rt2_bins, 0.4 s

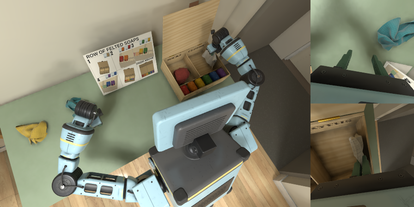R 578 -557 941, -1 -26 -97, -1 -97 26, 3. L 495 329 971, 1 0 -100, 100 0 1, 60. Base. Camera 225 214 1868, 22 -23 -95, -48 -87 10

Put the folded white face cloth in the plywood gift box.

0 128 150 105 124 127 128 248 128 128 128 128 128 128 117 128 128 128
